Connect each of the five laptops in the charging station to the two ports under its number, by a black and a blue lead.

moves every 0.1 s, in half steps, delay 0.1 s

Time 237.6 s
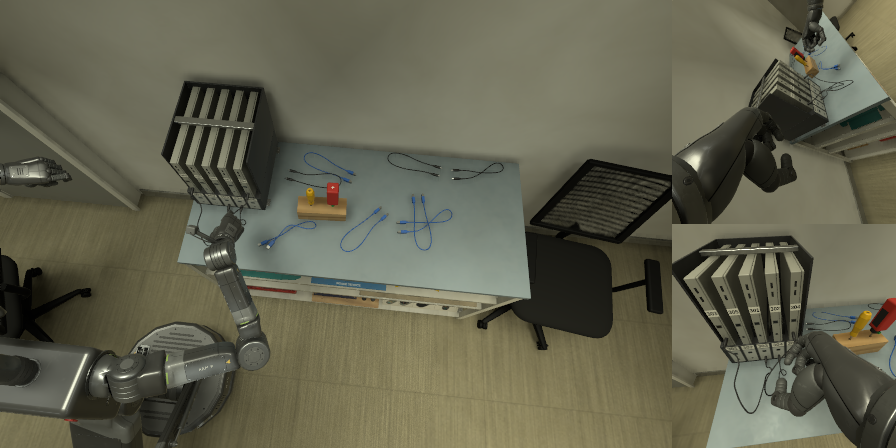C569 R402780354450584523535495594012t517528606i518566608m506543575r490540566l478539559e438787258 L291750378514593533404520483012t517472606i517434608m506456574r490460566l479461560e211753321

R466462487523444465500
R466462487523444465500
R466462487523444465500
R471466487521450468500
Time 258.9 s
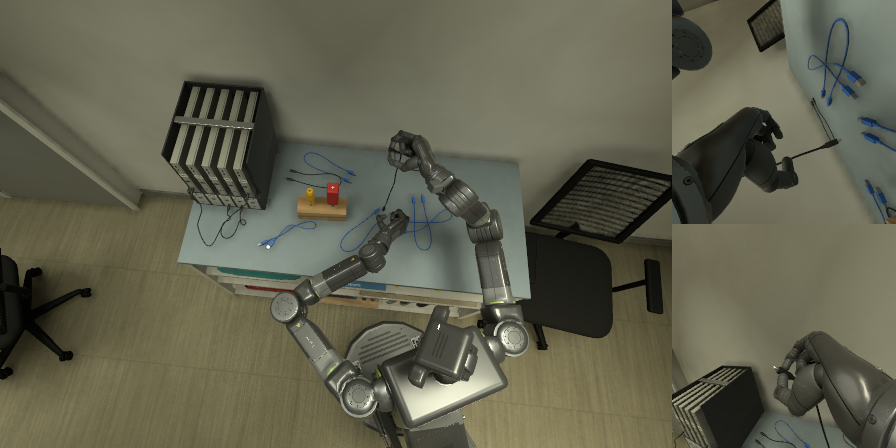C569 R535706380418545535512454588000t518535606i519555608m507545562r490543556l478542551e615761346 L549794372487537592401500487018t517477606i517430608m506456574r490460566l479461560e465787287

hold
L498498499500500500500
hold
L496506503
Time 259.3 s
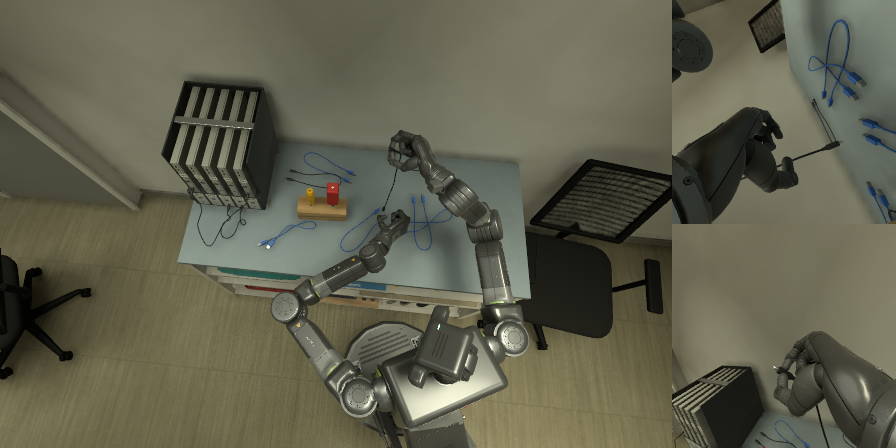C569 R534706380418545535512454588000t518535606i519555608m507545562r490543556l478542551e615761346 L549795372488537592401500487018t517477606i517430608m506456574r490460566l479461560e465787287

L495522513502504501500
L492544528502506501500
L490564540503508499500
L489570542503508499500
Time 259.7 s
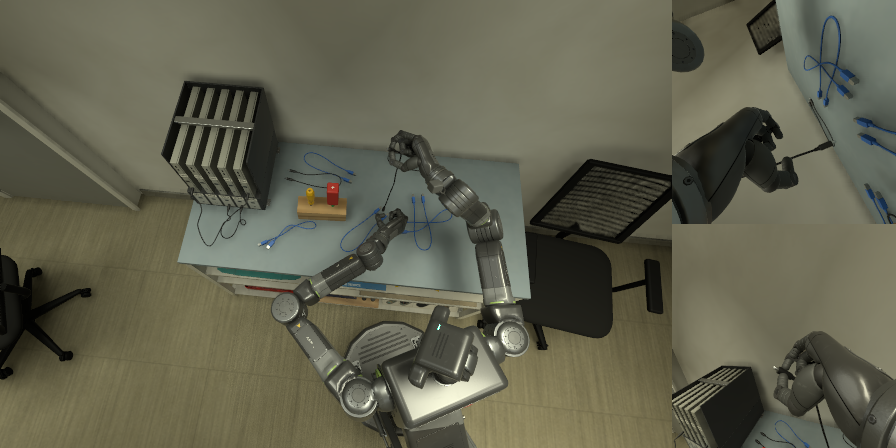C569 R535706380418545535512454588000t518535606i519555608m507545562r490543556l478542551e615761346 L548802376490536593401500490018t517477606i517430608m506456574r490460566l479461560e465790286

L491560538503508499500
L493540526
L498518512
hold
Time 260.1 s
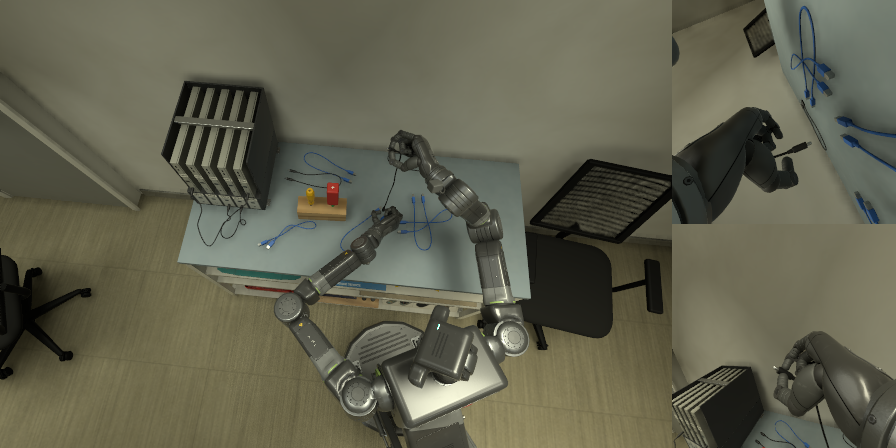C569 R534706380418545535512454588000t518535606i519555608m507545562r490543556l478542551e615761346 L546811383494535593400500493018t517477606i517430608m506456574r490460566l479461560e466793286

hold
hold
L499498511
L497500523
L497500528498500499500
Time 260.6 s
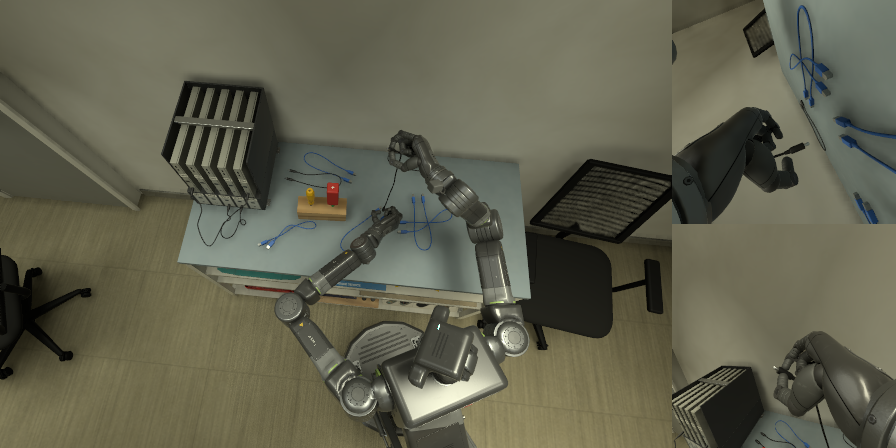C569 R534706380418545535512454588000t518535606i519555608m507545562r490543556l478542551e615761346 L546811385494535593400500493018t517477606i517430608m506456574r490460566l479461560e467792287

L497500523
L499498515
hold
L500496500
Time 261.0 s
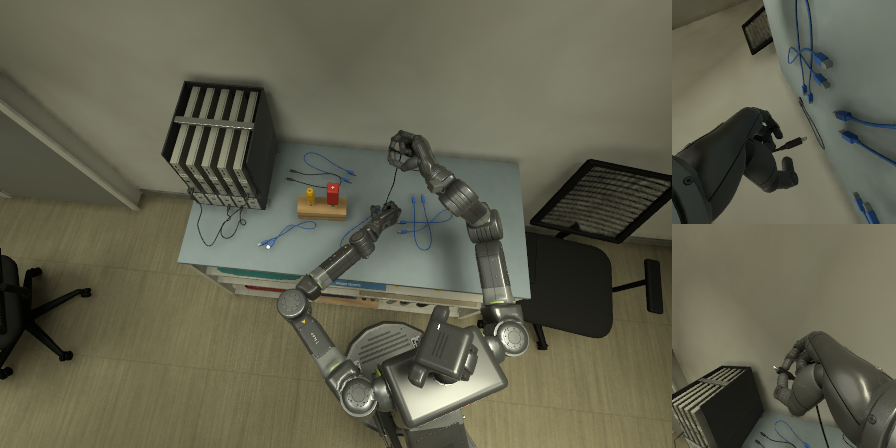C569 R535706380418545535512454588000t518535606i519555608m507545562r490543556l478542551e615761346 L546812388494536593400501493018t517477606i517430608m506456574r490460566l479461560e469789289

hold
hold
hold
hold
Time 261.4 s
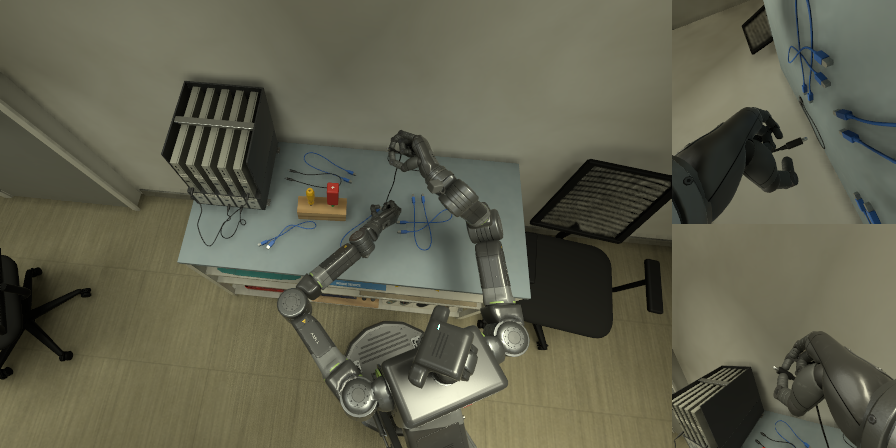C569 R534706380418545535512454588000t518535606i519555608m507545562r490543556l478542551e615761346 L546812388494536593400501493018t517477606i517430608m506456574r490460566l479461560e469789289

L498498499
hold
hold
hold
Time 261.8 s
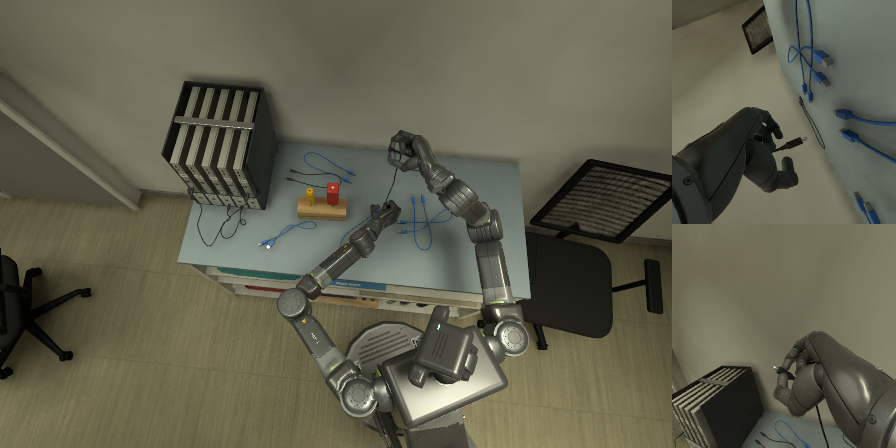C569 R535706380418545535512454588000t518535606i519555608m507545562r490543556l478542551e615761346 L545812389494536593400501493018t517477606i517430608m506456574r490460566l479461560e469789289

hold
hold
hold
Lt500498500i500503500
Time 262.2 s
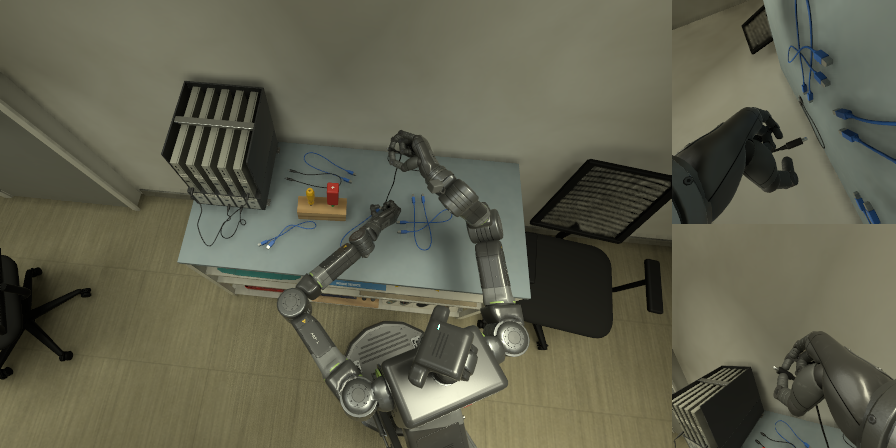C569 R535706380418545535512454588000t518535606i519555608m507545562r490543556l478542551e615761346 L545812389494536593400501493018t517477606i517430608m506456574r490460566l479461560e468789289

Lt500496500i500505500
Lt500496500i500505500
Lt500496500i500505500
Li500505500
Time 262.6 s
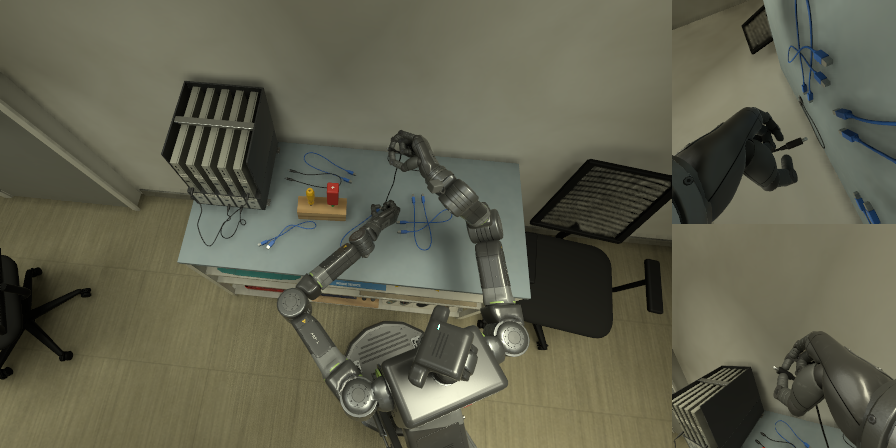C569 R535706380418545535512454588000t518535606i519555608m507545562r490543556l478542551e615761346 L545812389494536593400501493012t517473606i517435608m506456574r490460566l479461560e468789289

Li500505500
Lt500498500i500505500
Lt500497500i500505500
Lt500496500i501505500
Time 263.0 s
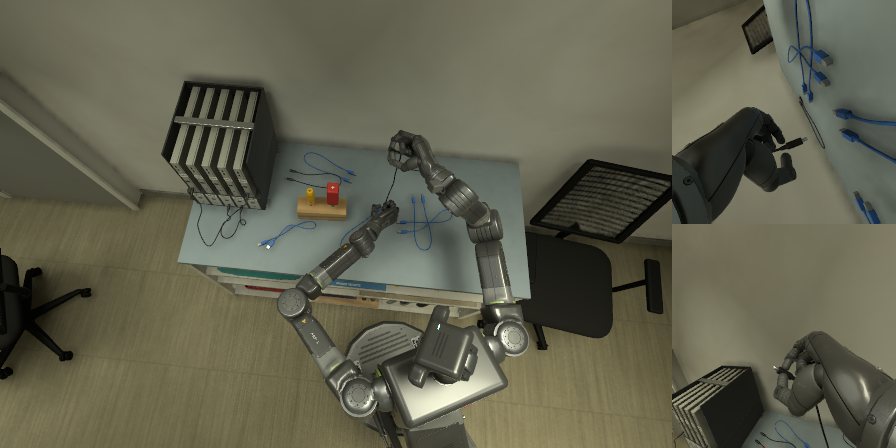C569 R535706380418545535512454588000t518535606i519555608m507545562r490543556l478542551e615761346 L545812389494536593400501493005t517469606i518442608m506456574r490460566l479461560e468789289

Lt500496500i501505500
Lt500496500i500505500
Lt500497500i500505499
Lt500497500i500505499
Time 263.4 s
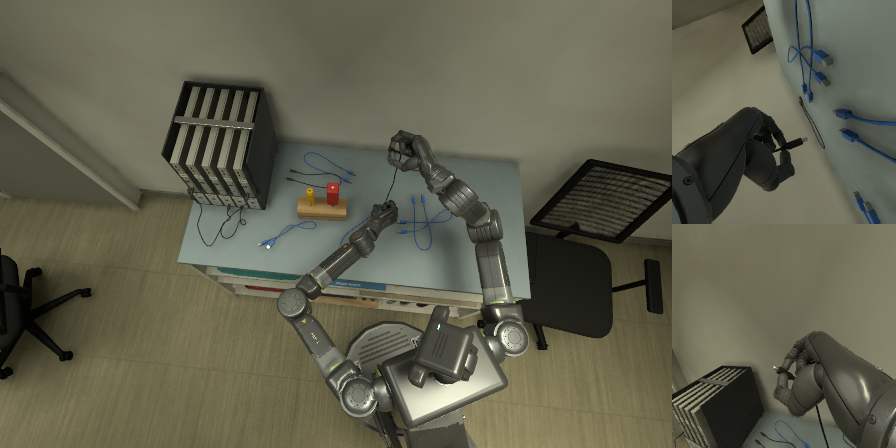C569 R535706380418545535512454588000t518535606i519555608m507545562r490543556l478542551e615761346 L545812389494536593400501493000t517465606i519446608m506457574r490460566l479461560e468789289

Lt500499499i500503498r500500499
Lt501495497i501506496m500500498r500499498l500500498
Lt501491495i502510494m500500497r500500497
Lt501489495i502510494m500500497r500500497l501500497
